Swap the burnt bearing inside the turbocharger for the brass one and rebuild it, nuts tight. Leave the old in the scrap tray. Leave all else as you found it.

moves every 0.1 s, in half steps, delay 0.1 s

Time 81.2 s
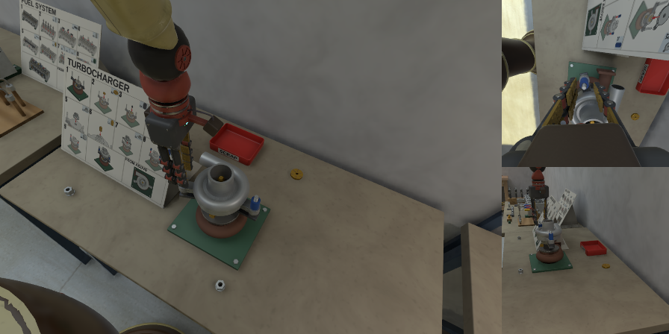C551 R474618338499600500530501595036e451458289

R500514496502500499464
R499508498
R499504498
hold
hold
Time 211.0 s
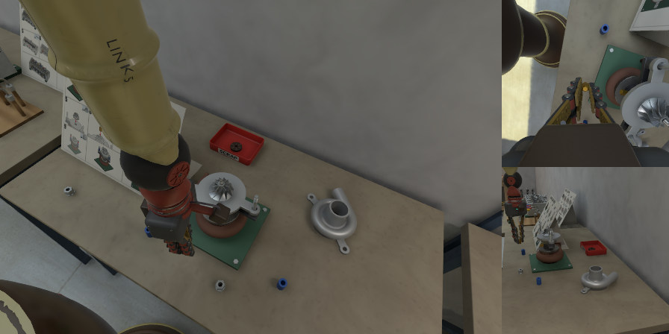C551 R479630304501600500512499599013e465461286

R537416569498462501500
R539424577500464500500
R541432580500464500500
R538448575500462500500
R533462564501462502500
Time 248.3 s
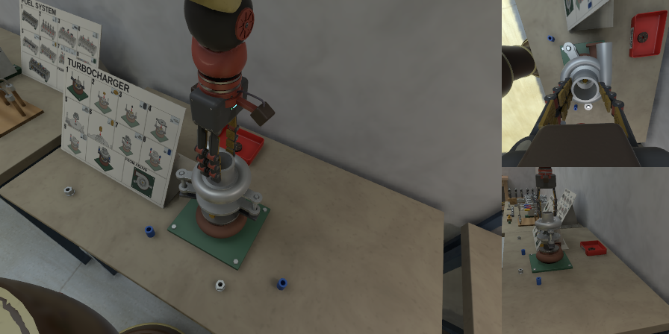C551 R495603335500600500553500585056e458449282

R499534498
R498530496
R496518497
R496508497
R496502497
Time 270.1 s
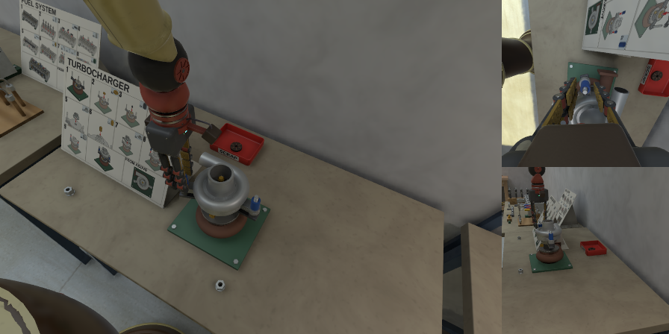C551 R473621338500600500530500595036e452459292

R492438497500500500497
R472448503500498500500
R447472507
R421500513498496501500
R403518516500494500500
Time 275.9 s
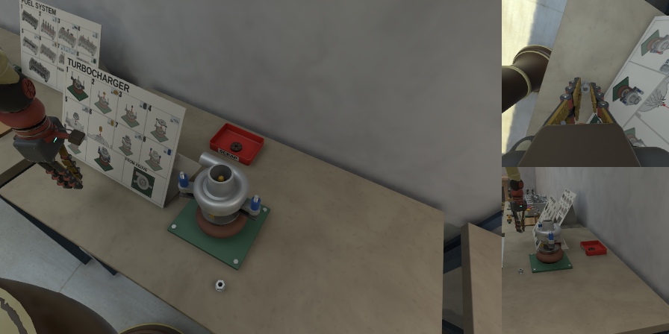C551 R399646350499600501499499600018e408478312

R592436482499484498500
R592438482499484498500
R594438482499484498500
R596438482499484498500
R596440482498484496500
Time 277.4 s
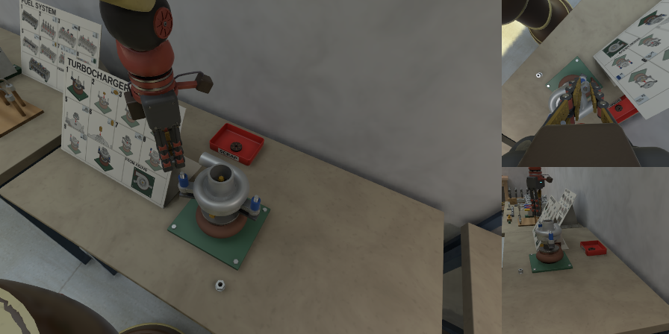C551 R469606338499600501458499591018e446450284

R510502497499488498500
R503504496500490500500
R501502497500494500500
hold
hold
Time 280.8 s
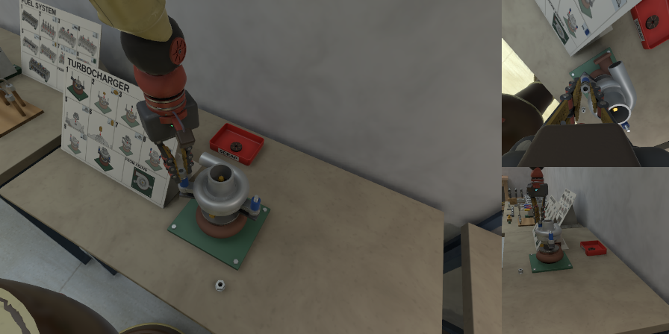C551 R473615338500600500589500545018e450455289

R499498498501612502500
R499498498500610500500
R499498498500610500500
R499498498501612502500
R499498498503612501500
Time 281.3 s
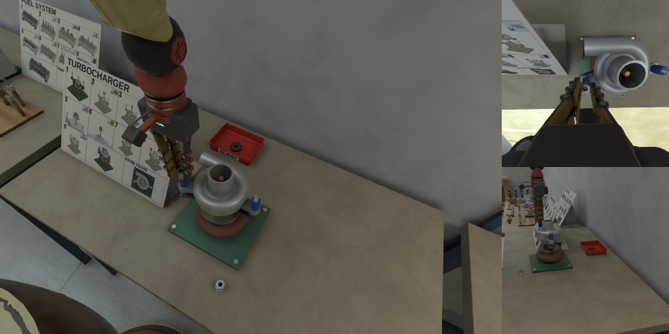C551 R473615338500600499585500447018e450455290

R499498498503612501500
R499498498501612502500
R499498498501612502500
R498498496502612499500
R498496496502612499500
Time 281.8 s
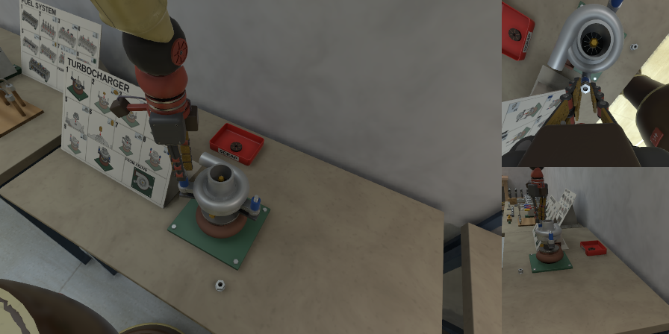C551 R473615338500600500508500400018e451455290

R498496496501612502500
R498496496501610502500
R498496496503610501500
R496498497502606499510
R497496499500578500500
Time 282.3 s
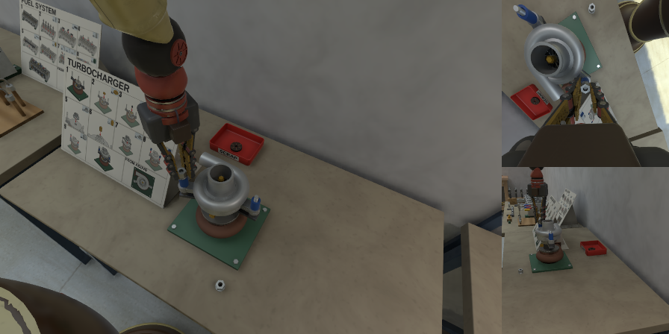C551 R473615338500600500414500450018e450455289

R497496499500546500500
R499496498500520500500
hold
R499498498
hold
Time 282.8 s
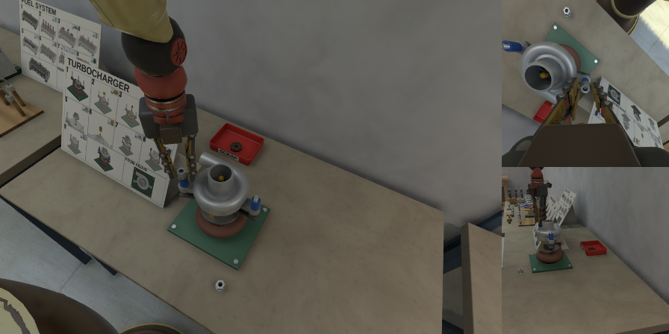C551 R473615338500600500402500478028e450455289

hold
hold
R499496498500456500500
R499496498500412500500
R499496498500392500500
R499498498500392500500
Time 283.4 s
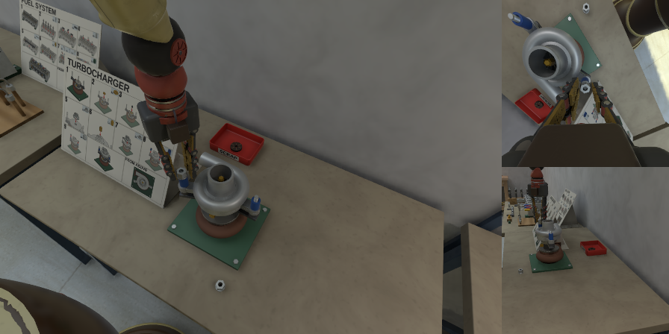C551 R473615338500600500414500449028e450455290

R499498498500392500500
R499496498500392500500
R499496498500392500500
R498496496500392500500
R498498496500392500500
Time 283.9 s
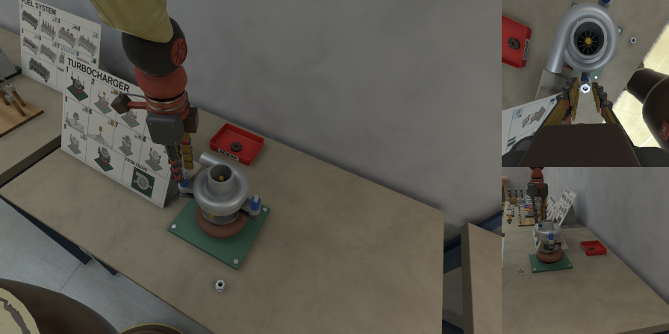C551 R473615338500600500507500400028e450455290

R499498498502392499500
R499498498500392500500
R499496498500392500500
R499496498500392500500
R499496498499392498500
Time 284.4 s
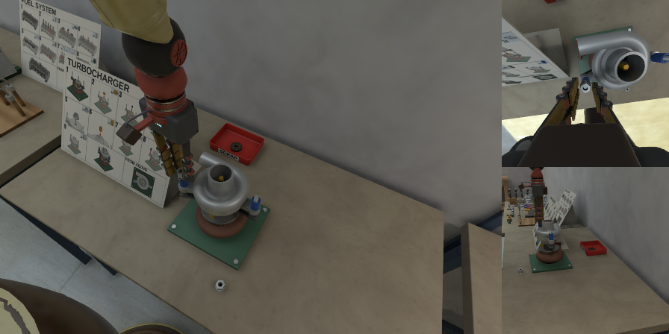C551 R473615338500600500582500443028e451455290

R499498498499392498500
R499498498500392500500
R499498498500392500500
R499496498502392499500
R499496498502390499500
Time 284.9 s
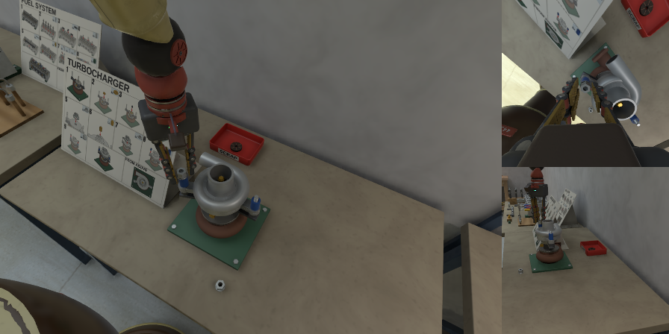C551 R473615338500600500592500538028e451455290

R499496498500390500500
R499498498499392498500
R499498498499392498500
R499498498500392500500
R499496498500392500500
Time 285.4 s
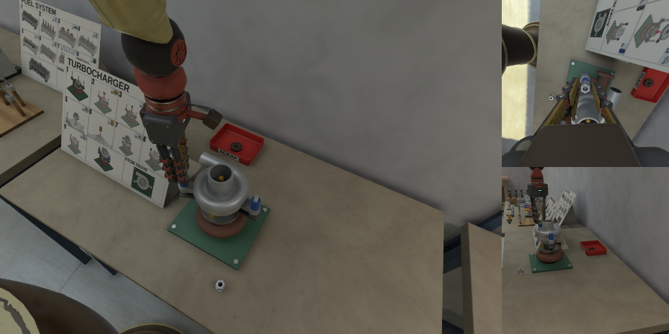C551 R473615338500600500507500600028e450455290

R499496498500392500500
R498496496500398500481
R498498496500426500500
R499498498502456499500
R499496498502480499500
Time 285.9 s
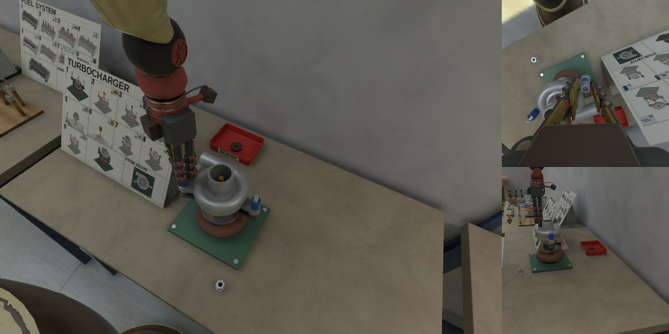C551 R473615338500600500433500575028e451455290

R499496498500494500500
hold
R499496498500500500491
R498496496500500500491
R499496498500508500500
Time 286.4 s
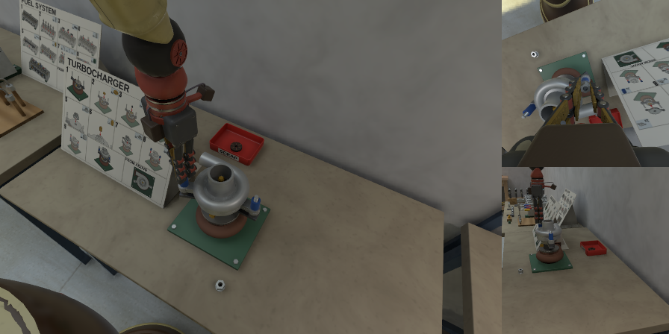C551 R473615338500600500427500568018e451455290

R499496498500546500500
R499496498500584500500
R497496499500604500500
R497496499500608500500
R497496499501608502500
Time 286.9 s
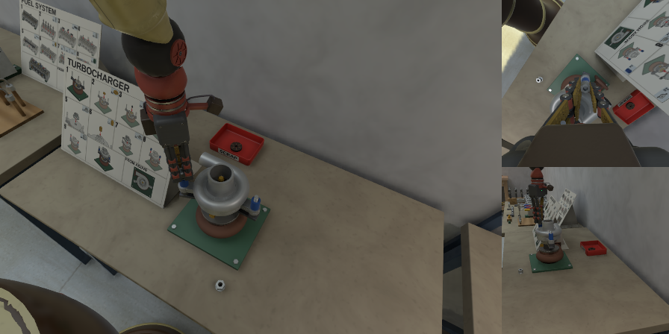C551 R473615338500600500480500598018e451455290

R497496499501608502500
R497496499500608500500
R497496499500608500500
R497496499503608501500
R497496499503610501500
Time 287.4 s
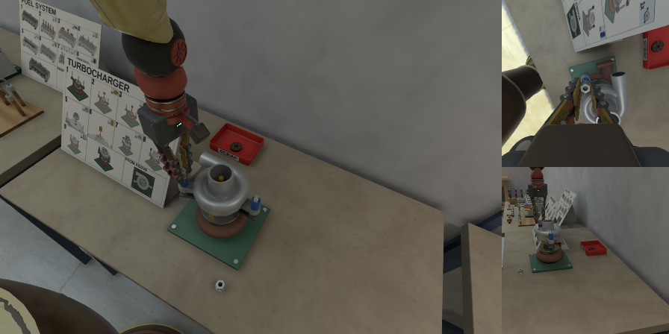C551 R473615338500600499571500570018e451455290

R497496499501610502500
R497496499500608500500
R499496498502608499500
R499496498503608501500
R499496498503608501500
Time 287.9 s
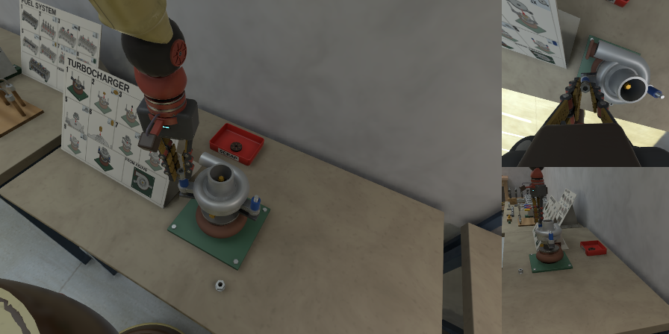C551 R473615338500600499599500488018e451455290

R499496498500608500500
R499496498500608500500
R499496498503608501500
R499496498503610501500
R499496498500610500500
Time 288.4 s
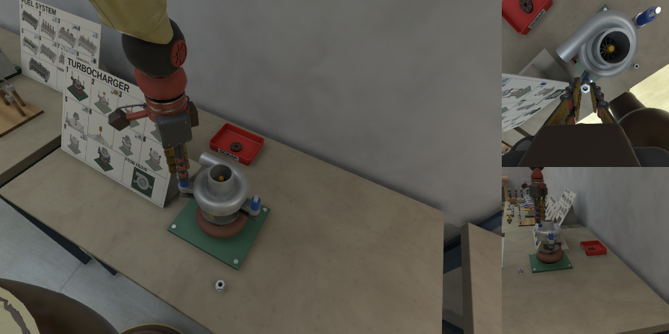C551 R473615338500600500534500406018e451455290

R499496498500608500500
R499496498502608499500
R499496498502608499500
R499496498502608499500
R499496498503608501500
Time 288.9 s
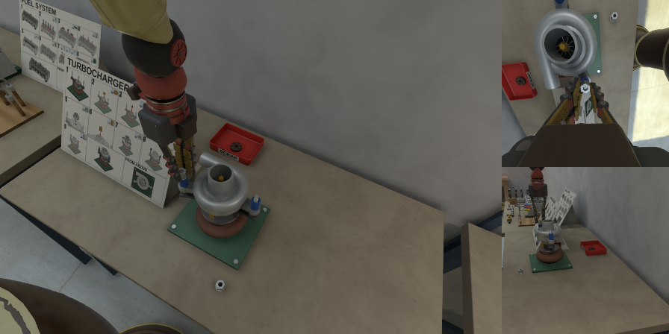C551 R473615338500600499439500421018e451455290

R499496498503602501510
R499496498500576500500
R499496498500544500500
R499496498500520500500
hold
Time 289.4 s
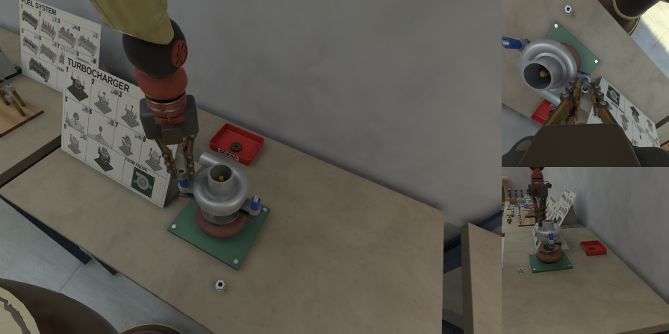C551 R473615338500600500403500477019e451455290

R498498496
hold
hold
hold
R499496498502456499500
R499496498502412499500
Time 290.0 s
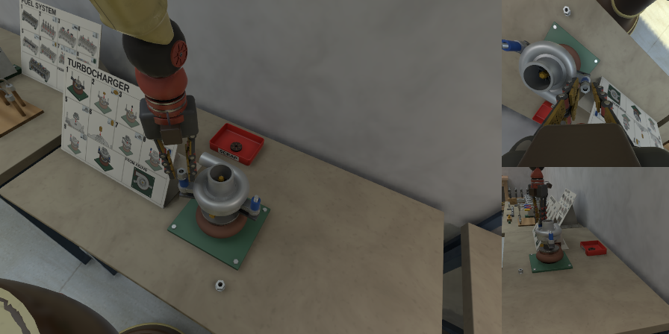C551 R473616338500600500403500478028e451455290

R498496496500394500500
R498498496499392498500
R499498498499392498500
R499496498500394500500
R499496498500394500500
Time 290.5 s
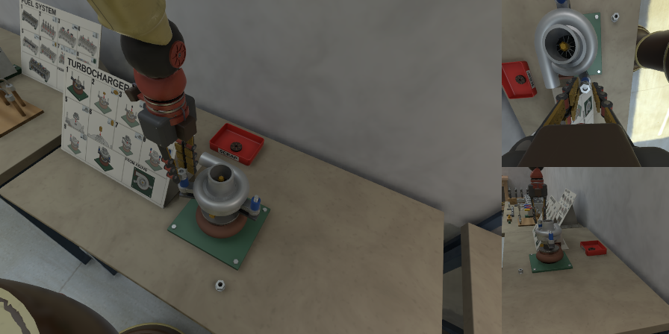C551 R473616338500600500458500409028e451455290

R499496498500392500500
R499498498500392500500
R499498498499394498500
R499498498499394498500
R499496498500392500500
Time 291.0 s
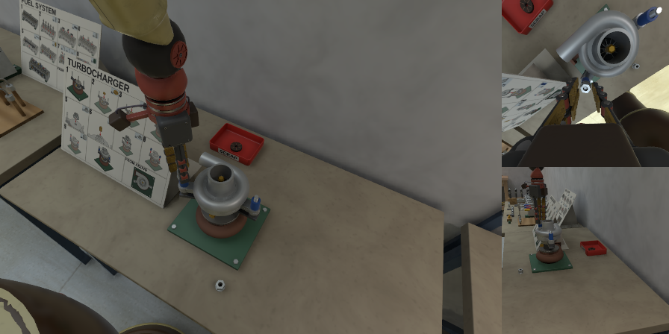C551 R473616338500600500552500415028e451455290

R499496498500392500500
R498496496500392500500
R498498496500394500500
R499498498499394498500
R499498498501392497500
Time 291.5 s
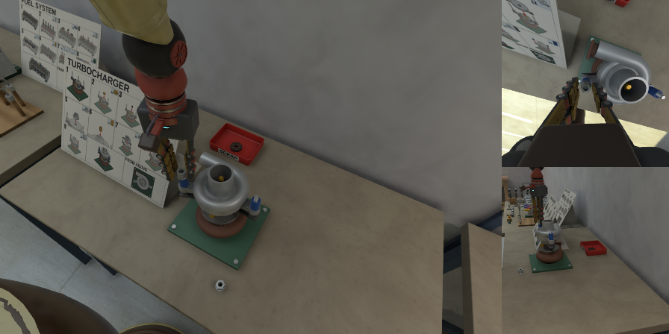C551 R473615338500600500599500487028e451455290

R499496498500392500500
R499496498500394500500
R499496498500394500500
R499498498500392500500
R499498498500392500500
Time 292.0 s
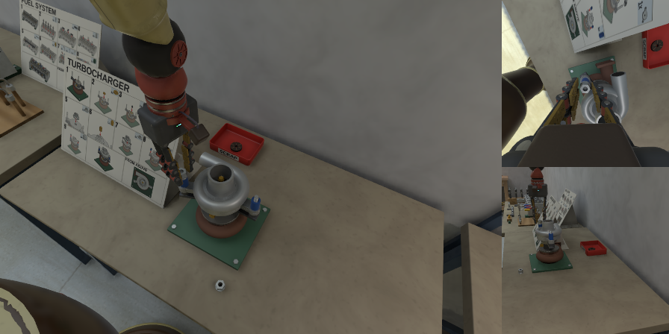C551 R473615338500600500565500576028e451455290

R499496498502394499500
R499496498501394497500
R498496496499392498500
R498498496500398500481
R499498498500426500500
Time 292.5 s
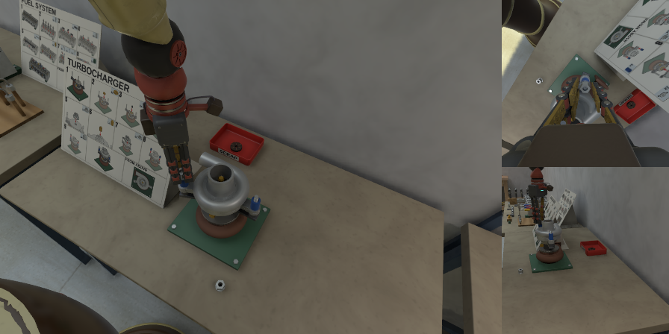C551 R473615338500600500463500593028e451455290

R499498498500456500500
R499496498500480500500
hold
hold
R499496498500500500481
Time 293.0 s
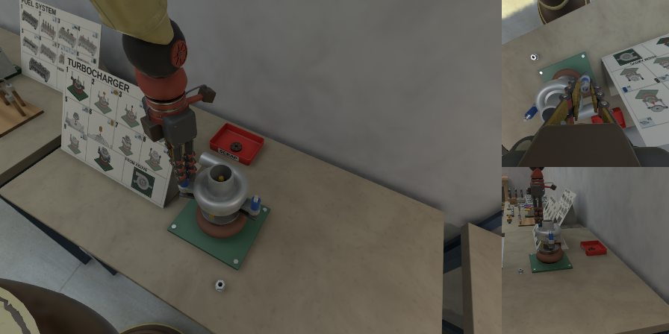C551 R473616338500600500430500572019e451455290

hold
R499496498502508499500
R499496498502544499500
R499496498500584500500
R499496498500602500500
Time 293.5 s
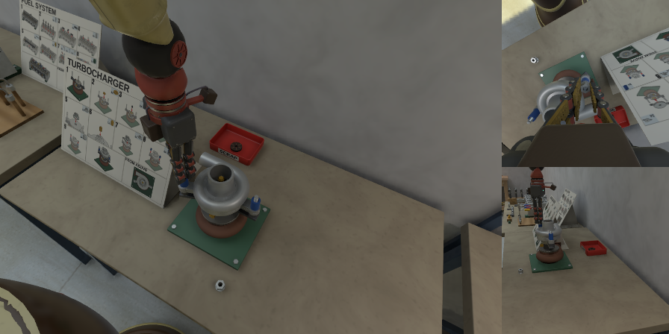C551 R473616338500600500435500576018e451455290

R499496498500606500500
R499496498501606502500
R499496498501606502500
R499496498500606500500
R499496498500606500500
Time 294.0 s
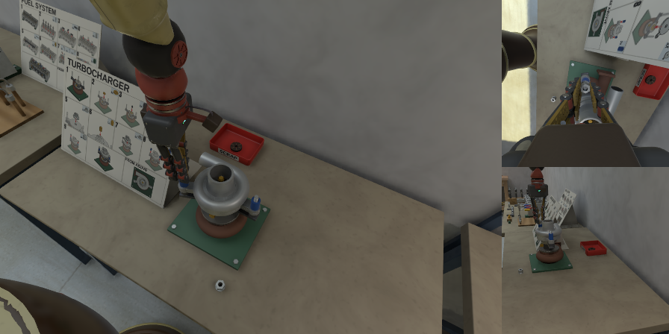C551 R473616338500600500532500595018e451455290

R499496498502606499500
R499496498502606499500
R499496498500608500500
R499496498501608502500
R499496498503606501500
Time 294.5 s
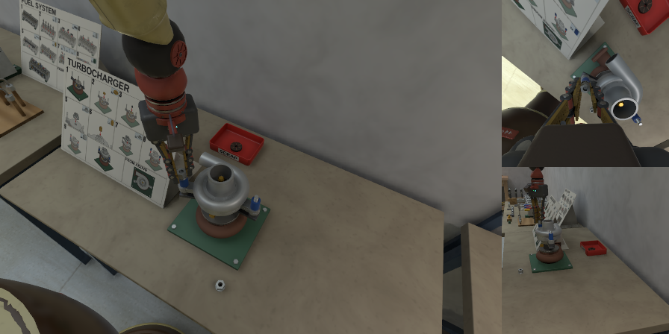C551 R473616338500600499593500536018e451455290

R499496498502606499500
R499496498500606500500
R499496498500606500500
R499496498500606500500
R499496498501606502500
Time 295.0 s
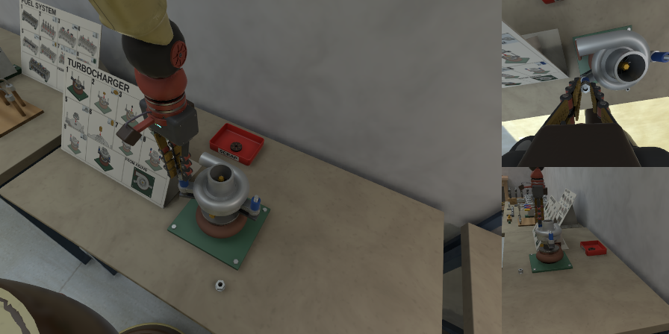C551 R473616338500600500575500434018e451455290

R499496498501606502500
R499496498502606499500
R499496498502608499500
R499496498500608500500
R499496498501606502500
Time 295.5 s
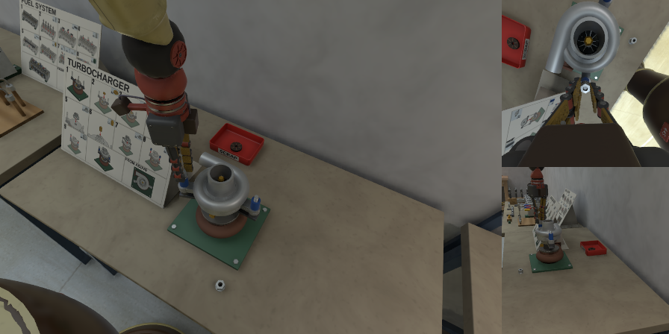C551 R473616338500600500487500401018e451455290

R499496498503606501500
R499496498502606499500
R499496498500600500510
R499496498500570500500
R499496498500536500500
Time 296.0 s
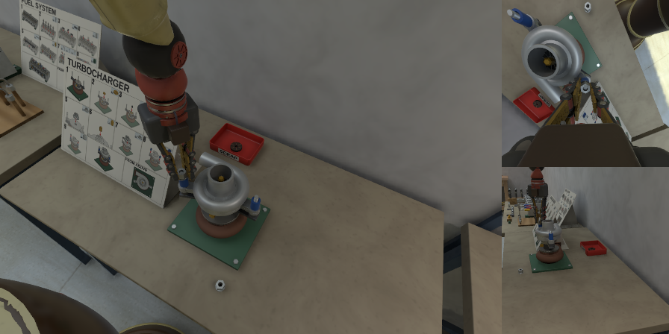C551 R473616338500600500411500454018e451455290

hold
R498498496
R498498496502500499500
hold
R499496498500500500500
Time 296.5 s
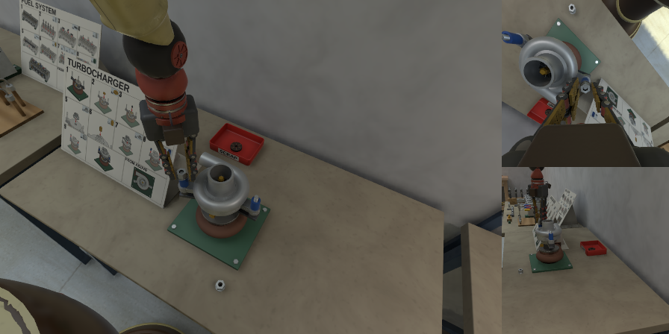C551 R473616338500600500405500469028e451455290

hold
R499498498
hold
hold
R498496496500458500500
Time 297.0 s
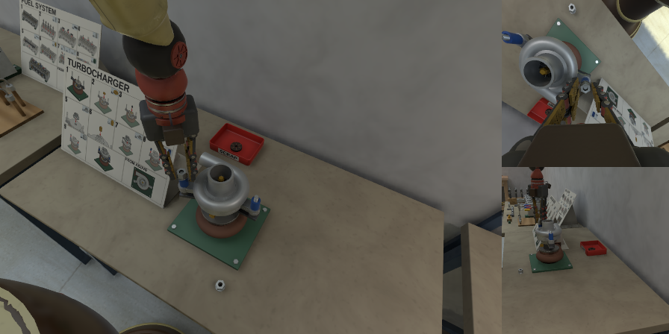C551 R473616338500600500405500469028e451455290

R498496496500416500500
R499496498500398500500
R499498498500396500500
R499498498500396500500
R499498498499398498500
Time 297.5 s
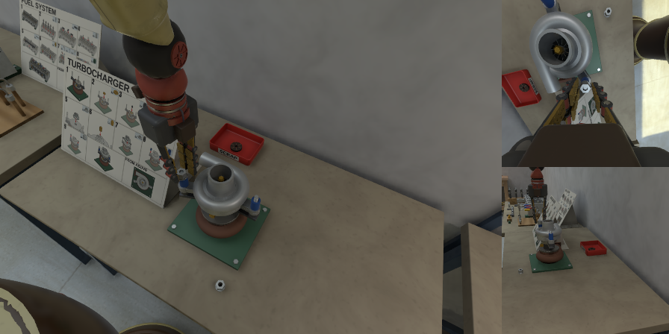C551 R473616338500600500446500416028e451455290

R499496498501398497500
R499496498500396500500
R498496496500396500500
R499496498500398500500
R499498498500398500500
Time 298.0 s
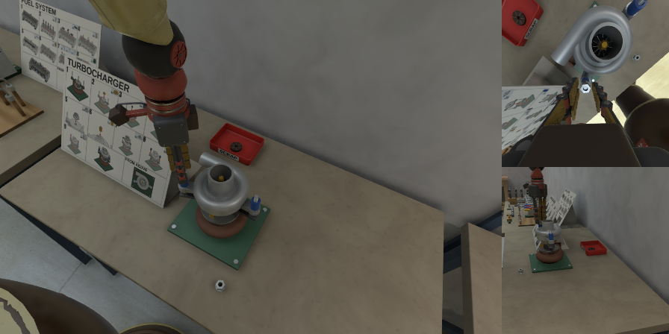C551 R473616338500600500537500407028e451455290

R499498498500396500500
R498498496500396500500
R498496496499398498500
R499496498499398498500
R499496498500396500500
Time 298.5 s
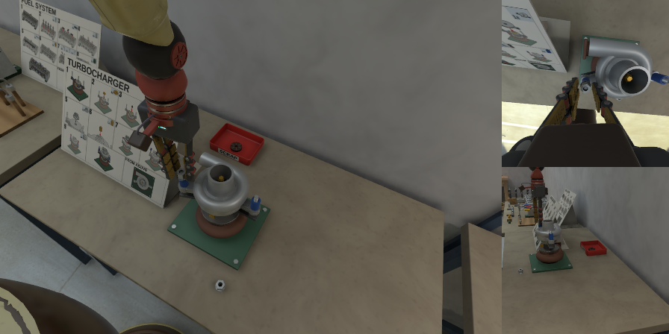C551 R473616338500600500594500467028e451455290

R499498498500396500500
R499498498500398500500
R499496498500398500500
R499496498502396499500
R499496498502396499500
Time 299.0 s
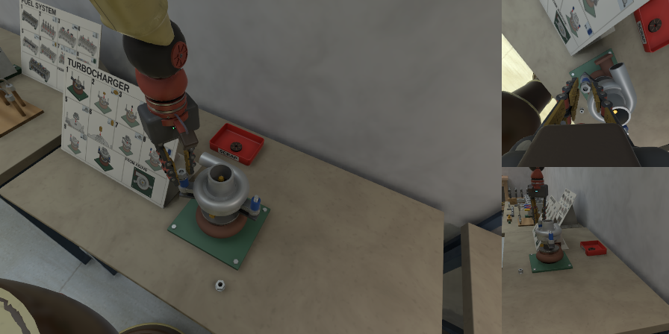C551 R473616338500600500576501565028e451455291

R498498496499404498481
R498498496499434498500
R499498498500468500500
R499496498500488500500
hold
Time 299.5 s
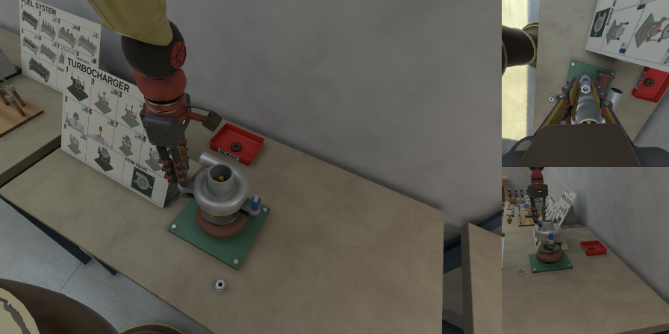C551 R473616338500600500517500599028e451455291

hold
R499498498500502500490
R499496498500502500491
R499496498500508500491
R499496498500542500500
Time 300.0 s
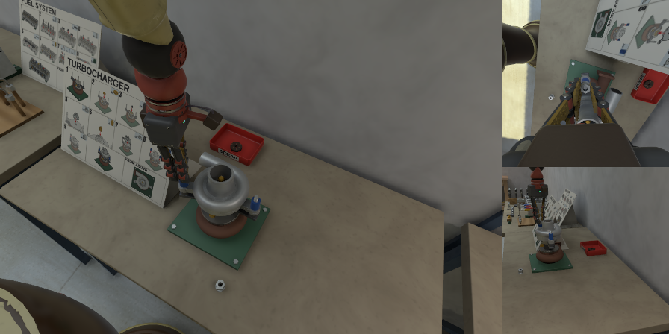C551 R473616338500600500516500599018e451455291

R499496498501580502500
R499496498501598502500
R499496498500602500500
R499496498502604499500
R498498496502604499500
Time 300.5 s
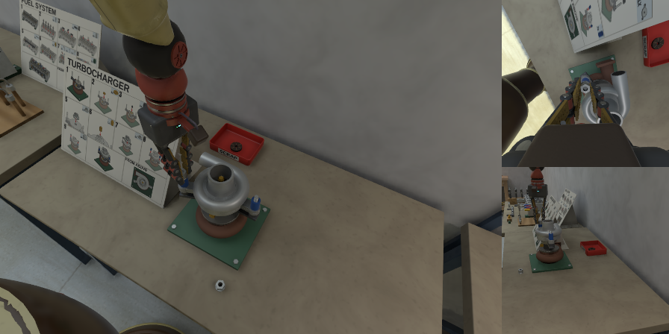C551 R473616338500600500567500574018e451455291

R499498498500604500500
R498498496500602500500
R498498496500602500500
R498498496501604502500
R498498496503604501500
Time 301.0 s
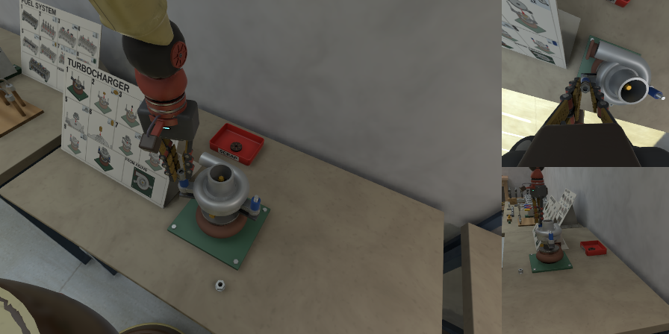C551 R473616338500600500599500488018e451455291

R498498496500604500500
R498498496500604500500
R498498496501602502500
R498498496501602502500
R498498496500604500500
